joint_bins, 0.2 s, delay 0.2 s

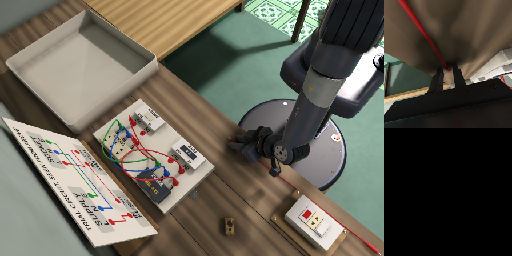R joints -17 59 99 -58 54 -27, 448 -43 16, 4 -71 -70, 100 5 0, 23. Torso joints 527. Camera 827 196 853, -33 -39 -86, -70 71 -6

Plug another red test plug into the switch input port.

128 128 128 128 128 128 1 128
